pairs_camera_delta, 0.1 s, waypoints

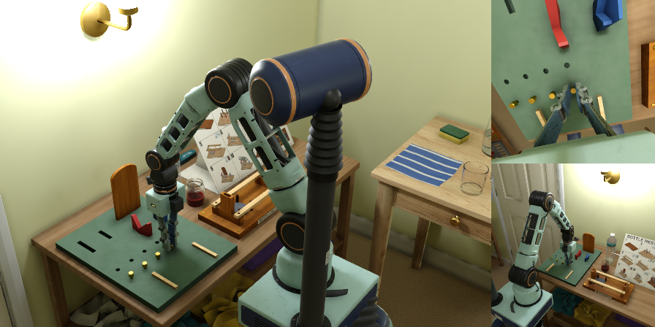R -214 220 1776, 0 85 53, 62 -42 66, 13. Base. Camera 1964, 0 -85 -53

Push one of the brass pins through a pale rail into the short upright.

position x=+0 y=-7 z=-4 rotation rx=+0.0 ry=+0.0 rz=+0.0 grip=-13 | base forward=+0 left=+0 turn_left=+0.0
